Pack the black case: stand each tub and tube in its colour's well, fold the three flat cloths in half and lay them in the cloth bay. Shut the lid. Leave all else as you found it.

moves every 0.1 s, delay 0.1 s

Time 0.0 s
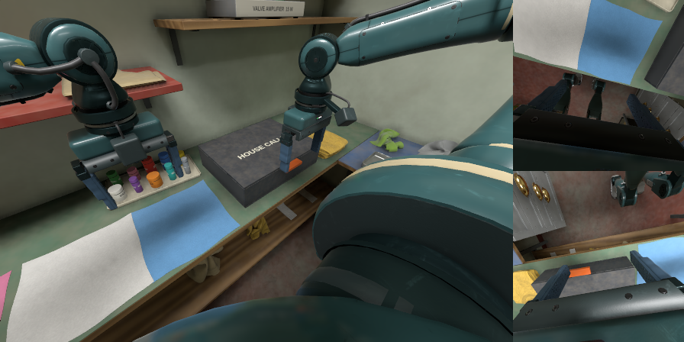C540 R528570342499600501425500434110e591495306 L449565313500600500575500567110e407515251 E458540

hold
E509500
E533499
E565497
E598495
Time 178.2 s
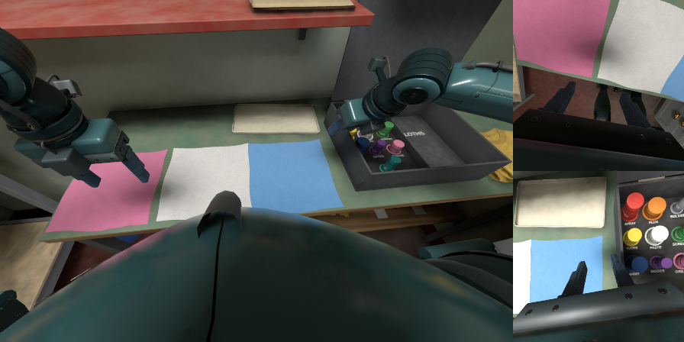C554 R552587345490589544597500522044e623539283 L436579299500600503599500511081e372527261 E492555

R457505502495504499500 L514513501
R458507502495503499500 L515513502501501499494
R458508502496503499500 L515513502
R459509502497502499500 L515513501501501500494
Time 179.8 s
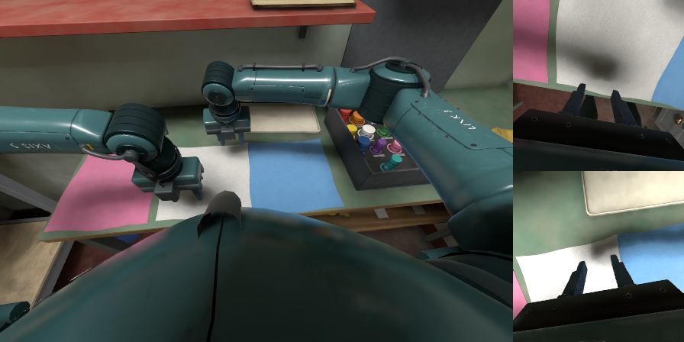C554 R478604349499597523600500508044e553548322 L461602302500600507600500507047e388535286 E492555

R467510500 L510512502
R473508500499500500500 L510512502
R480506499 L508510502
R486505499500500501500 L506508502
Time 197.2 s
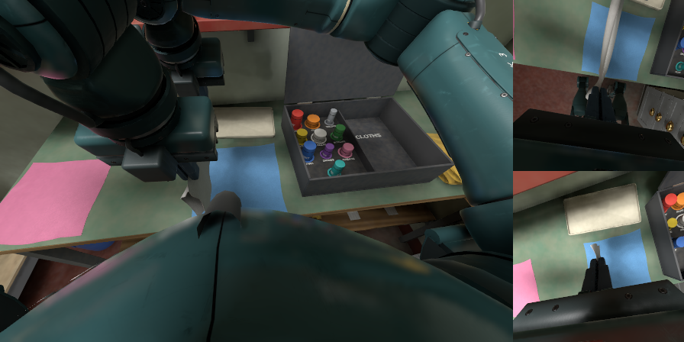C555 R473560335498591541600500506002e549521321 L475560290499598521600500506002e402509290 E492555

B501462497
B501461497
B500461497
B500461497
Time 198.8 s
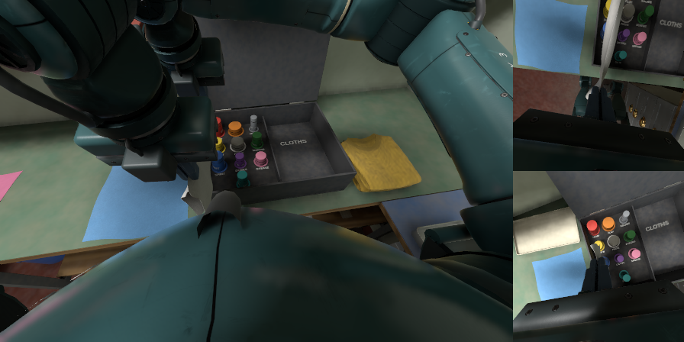C555 R473560335497591541600500506002e549521320 L475560290498598521600500506002e402509290 E492555

B500483499
B500486499
B500488499
B500491499
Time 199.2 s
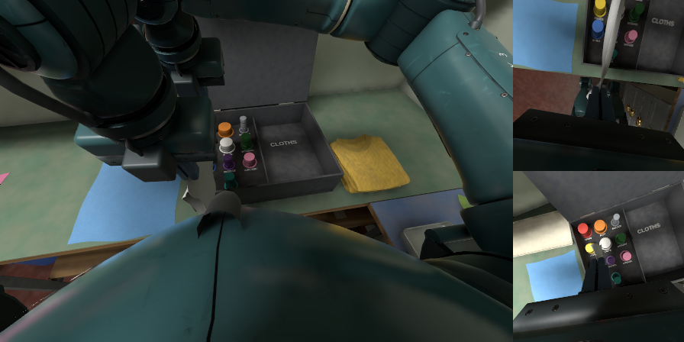C554 R473560335497591541600500506002e549521321 L475560290498598521600500506002e402509290 E492555

B500494499
hold
hold
hold
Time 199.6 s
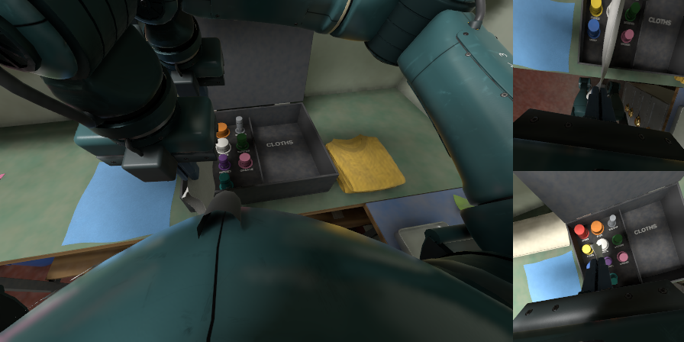C554 R473560335497591541600500506002e548521321 L475560290498598521600500506002e402509290 E492555

hold
hold
hold
hold
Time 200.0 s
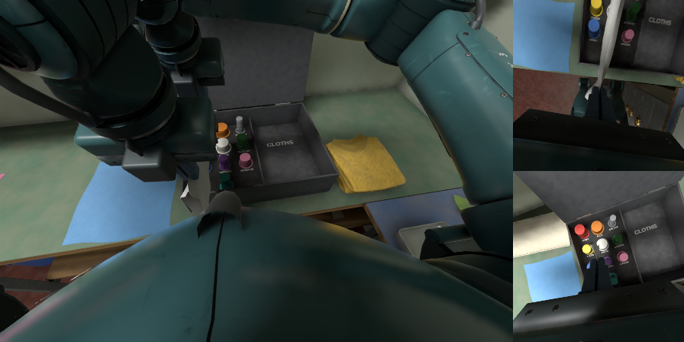C554 R473560335497591541600500506002e549521321 L475560290498598521600500506002e402509290 E492555

hold
hold
hold
hold
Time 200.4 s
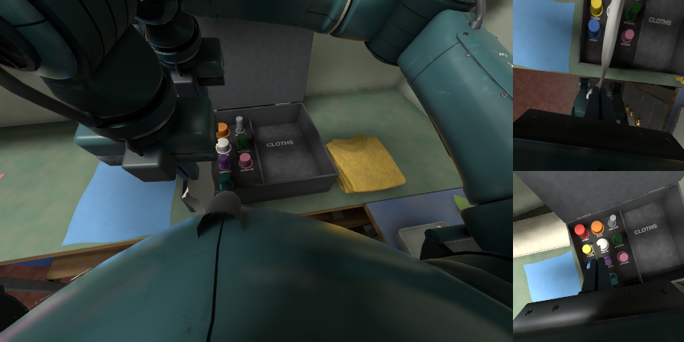C554 R473560335497591541600500506002e548521321 L475560290498598521600500506002e402509290 E492555

hold
hold
hold
hold
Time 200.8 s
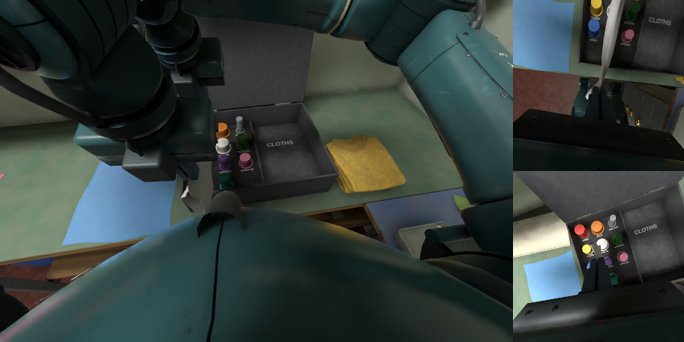C554 R473560335497591541600500506002e548521321 L475560290498598521600500506002e402509290 E492555

hold
hold
hold
hold
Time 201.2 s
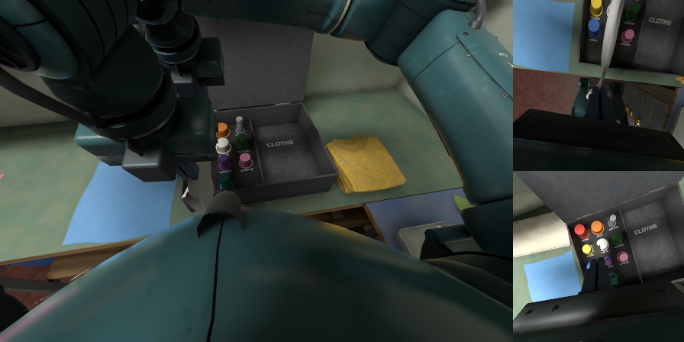C554 R473560335497591541600500506002e548521321 L475560290498598521600500506002e402509290 E492555

hold
R503500502 L503500502
R507500504 L507500504
R512500507500499499500 L514500507501499499500
R517500510 L520500510
R522500513500498498500 L524499513502498499500
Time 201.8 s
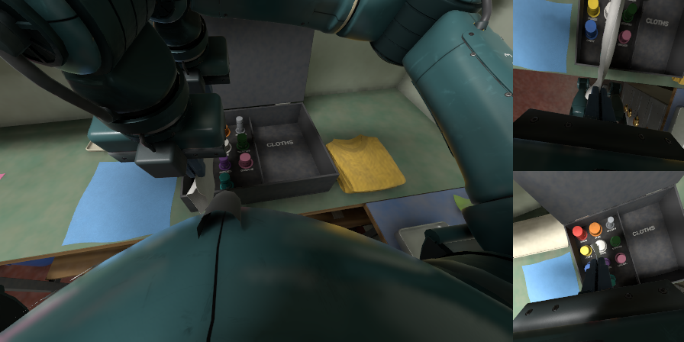C554 R477559338498591541600499507002e553521321 L480559293499598522600499506002e408509293 E492555

R525499515500498498500 L527499515502498498500
R525499516500498498500 L529499516502499498500
R525500516500498498500 L529500516502498498500
R526500516500499498500 L529500516502498498500
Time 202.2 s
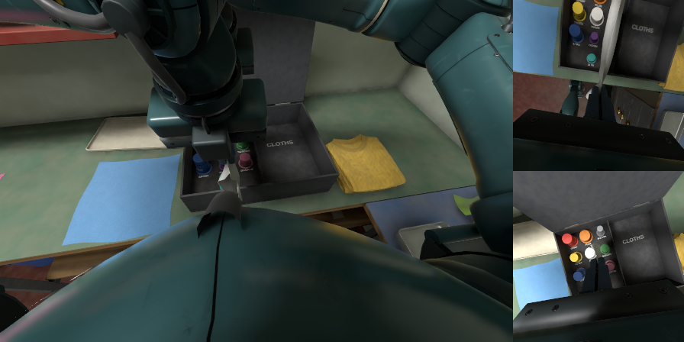C554 R488559344499591541599497510002e564522321 L492559299500597524600497509002e419508298 E492555

R527500516501499498500 L529499516502499497500
R526500517501498498500 L529500516502499497500
R526501517500499497500 L529501517501498498500e524498505
R528501518500499497500 L530501518501499498500
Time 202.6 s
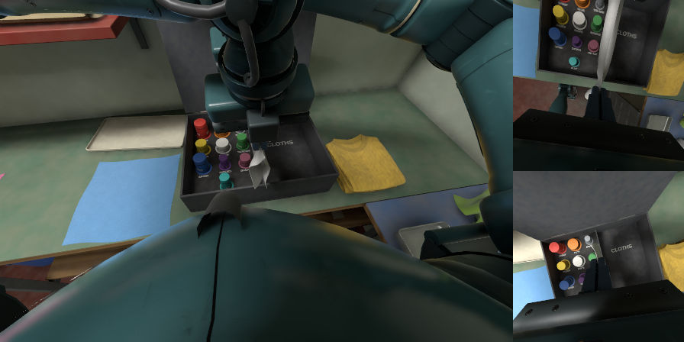C554 R500559351501591541599494512002e573523320 L505559306503596526599494511002e430508301 E492555

R528501519501499498500 L529500519502499497500
R528501519501499498500 L529501519501499497500
R527501519500499497500 L530501519501499497500
R526502518500499497500 L529501518501499497500
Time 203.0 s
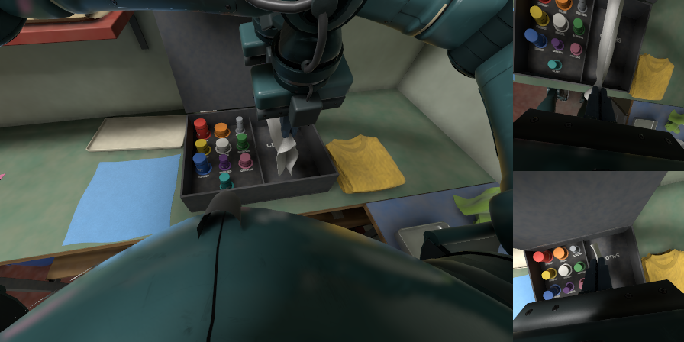C554 R512560360504591542599490513002e582525317 L518560315506596527599490513002e441509303 E492555

R526503517501499498500 L528502517501499497500
R524504514501499498500 L525504514
R522506512500500498500e513499494 L522506511501500498500
R519508509500500498500e511501495 L520508509501500497500
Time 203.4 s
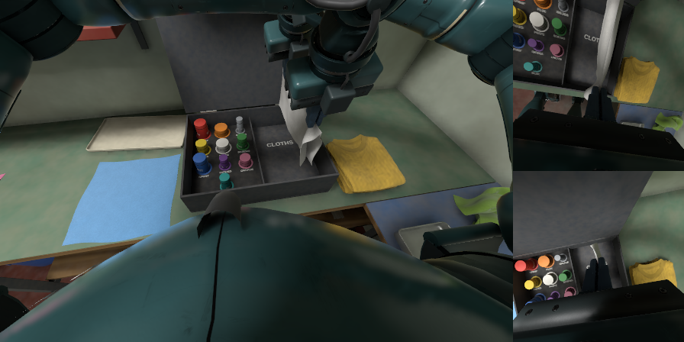C554 R523561366506591542598486515002e588526315 L530561322508596528598487515002e451511303 E492555

R517509507501500498500 L518509507501500497500
R515511506501500498500 L515511505
R514512505500500498500 L514512504500500498500
R512513503499500498500 L512513503499500498500
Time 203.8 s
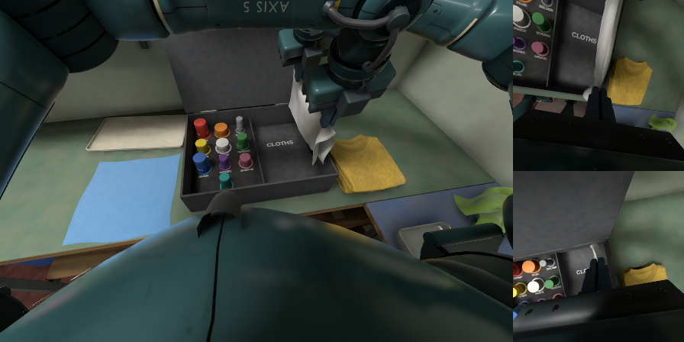C554 R530566369509590542598483515002e593528313 L537566325511595529598484515002e457515303 E492555

R510515502499500498500 L510514502499501498500
R509516502499500499500 L509515501499501498500
R508516502499500499500 L508516501498500499500
R508515501499500499500 L509516501498500499500
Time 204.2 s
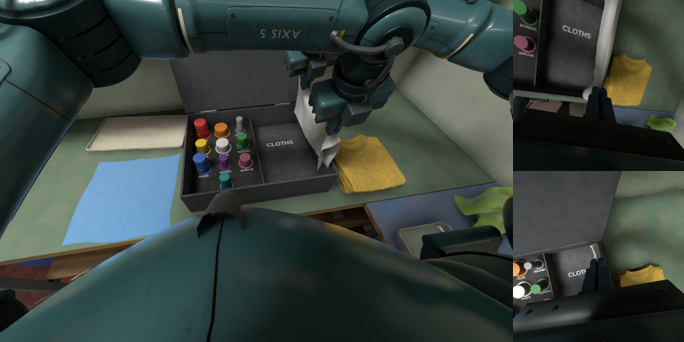C554 R535572370511591541597482515002e595531312 L542572326514595528597482514002e460519304 E492555

R508516501 L509516501
R508516501 L508515501
R509515501 L508515501499500500500
R508513501 L507513501
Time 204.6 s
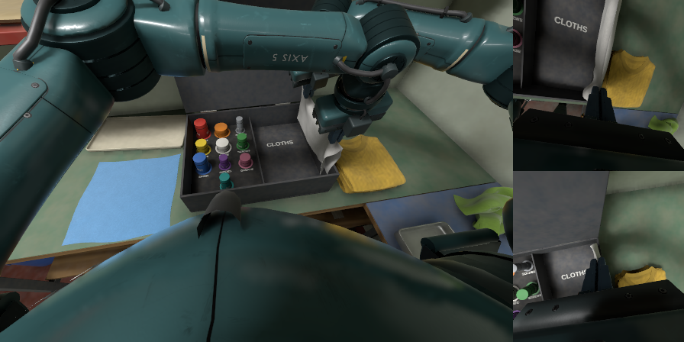C554 R539579371512591540597481515002e598534311 L545579326514596526597481515002e464523303 E492555

R505511501 L506511500
R504508501 L504508500
R503505501 L503505501
hold
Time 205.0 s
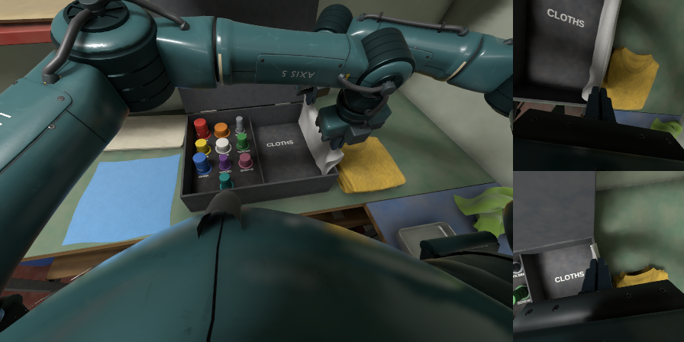C554 R541584371512591540597481515002e599536310 L548584326514596525597482515002e466525303 E492555

hold
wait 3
R498501500 L498501499
R495502499 L495502498
R491505498 L491505498
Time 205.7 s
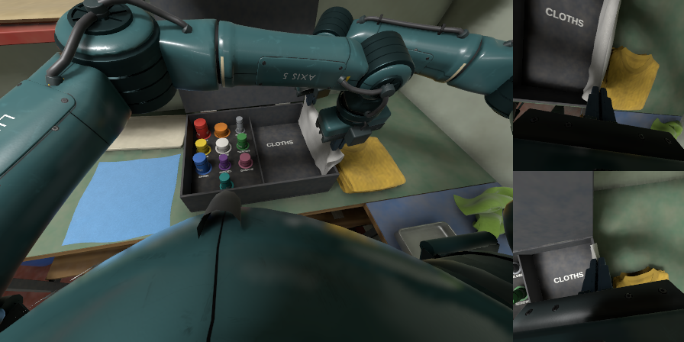C554 R541584371512591540597481515002e598536310 L547584326514596525597482515002e465525303 E492555

R488507498 L488507498
R486508498 L486508497
R485509497 L485509497499500500500
R484510497499500501500 L484510497
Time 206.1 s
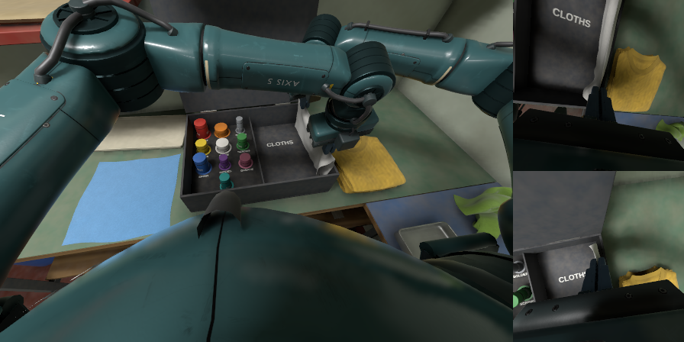C554 R535587370512591540597481515002e594538312 L542587325514596525597481515002e459526305 E492555

R483512497e489501506 L483511497499501501500
R483513497499500501500 L482512497498501501500
R483512497 L483513497498500501500
R482513497500500502500 L483513497498500501500
